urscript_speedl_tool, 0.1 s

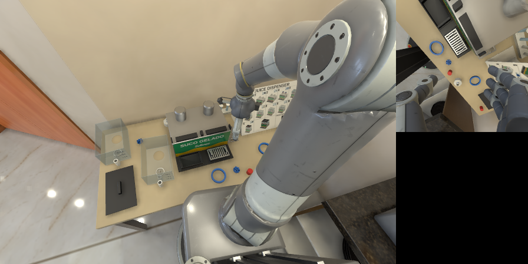R 192 609 460, 10 100 -1, 34 -2 94, 112, tips 0 -68 176, 30 66 178, 0 67 178, -30 66 178. Base. Camera 920, 0 82 57, 100 0 0

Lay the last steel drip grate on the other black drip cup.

speedl(in_tool([0.002, 0.056, -0.002, 0.11, -0.01, 1.11]), a=5)
rq_move(68)
set_thumb([0.000, 0.000, 0.000])
set_index([0.000, 0.000, 0.000])
set_middle([0.000, 0.000, 0.000])
set_ring([0.000, 0.000, 0.000])
set_base([0.000, 0.000, 0.00])
